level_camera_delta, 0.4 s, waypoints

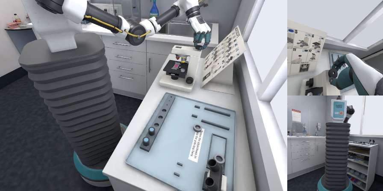R 277 304 744, 0 100 1, 52 1 -85, 25, tips 15 26 125, 24 66 125, 7 66 125, -10 43 56, -22 41 51. Base. Camera 1382, -2 65 76, 100 3 0

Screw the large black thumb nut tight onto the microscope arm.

R501500499500448500510t500495500i500505500m500505500r500499500l501500501 B500500500
